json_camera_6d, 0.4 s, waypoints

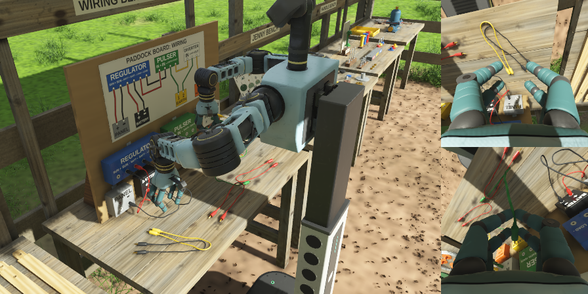R -50 -64 1494, 1 87 49, -98 10 -14, 0, tips 19 -8 129, 19 7 129, -19 12 130, -19 -11 130. L -175 179 1225, -3 85 53, -70 36 -62, 35, tips 19 26 131, 19 -26 131, -19 -26 131, -19 26 131. Base. Camera 992, -2 -87 -49
{"right": {"position": [-0.050, -0.064, 1.494], "rotation": [0.173, 0.483, -0.858, -0.985, 0.096, -0.144], "gripper": 0.000, "thumb": [0.019, -0.008, 0.129], "index": [0.019, 0.007, 0.129], "middle": [-0.019, 0.012, 0.130], "ring": [-0.019, -0.011, 0.130]}, "left": {"position": [-0.175, 0.179, 1.225], "rotation": [0.716, 0.389, -0.579, -0.697, 0.361, -0.620], "gripper": 0.035, "thumb": [0.019, 0.026, 0.131], "index": [0.019, -0.026, 0.131], "middle": [-0.019, -0.026, 0.131], "ring": [-0.019, 0.026, 0.131]}, "base": [0.000, 0.000, 0.000]}

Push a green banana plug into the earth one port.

{"right": {"position": [-0.053, -0.186, 1.425], "rotation": [0.417, 0.443, -0.794, -0.909, 0.218, -0.356], "gripper": 0.000, "thumb": [0.019, 0.007, 0.122], "index": [0.019, -0.016, 0.116], "middle": [-0.019, -0.015, 0.116], "ring": [-0.019, 0.016, 0.116]}, "left": {"position": [-0.174, 0.180, 1.224], "rotation": [0.716, 0.389, -0.579, -0.697, 0.361, -0.620], "gripper": 0.036, "thumb": [0.019, 0.025, 0.131], "index": [0.019, -0.026, 0.131], "middle": [-0.019, -0.026, 0.131], "ring": [-0.019, 0.026, 0.131]}, "base": [0.000, 0.000, 0.000]}
